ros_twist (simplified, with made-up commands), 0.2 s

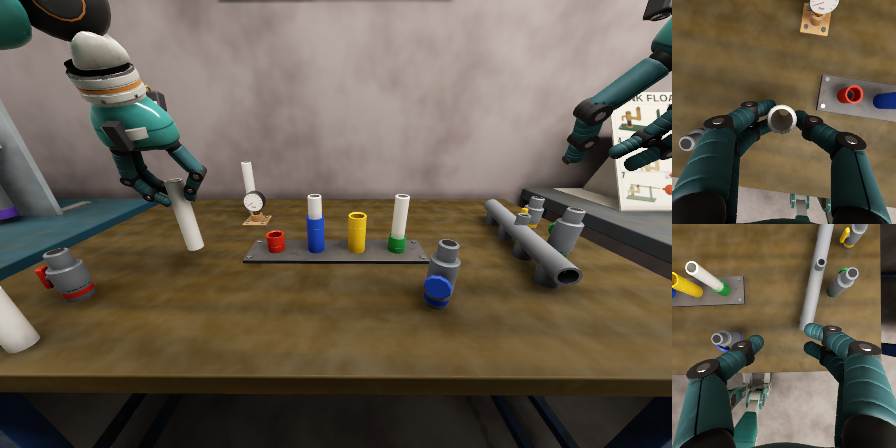R 469 -307 229, 43 1 -90, 1 -100 0, 44, tips 0 -31 145, 12 30 146, -12 30 147. L 560 262 150, 40 5 -92, 10 -100 -2, 17, tips 0 17 145, 12 -17 147, -12 -16 146. Base. Head 0 25. Camera 199 0 263, 91 0 -42, 0 -100 0

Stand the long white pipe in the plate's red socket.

right_twist: {linear: {x: 0.000, y: 0.000, z: 0.000}, angular: {x: 0.00, y: 0.00, z: 0.00}}
right_gripper: {position: 0.044}
right_thumb: {thumb_x: 0.000, thumb_y: 0.000, thumb_z: 0.000}
right_index: {index_x: 0.000, index_y: 0.000, index_z: 0.000}
right_middle: {middle_x: 0.000, middle_y: 0.000, middle_z: 0.000}
left_twist: {linear: {x: 0.075, y: -0.189, z: 0.061}, angular: {x: 0.04, y: 0.08, z: -0.30}}
left_gripper: {position: 0.002}
left_thumb: {thumb_x: 0.000, thumb_y: 0.000, thumb_z: 0.000}
left_index: {index_x: 0.000, index_y: 0.000, index_z: 0.000}
left_middle: {middle_x: 0.000, middle_y: 0.000, middle_z: 0.000}
cmd_vel: {linear: {x: 0.000, y: 0.000}, angular: {z: 0.00}}
head: {pan: 0.00, tilt: 0.00}
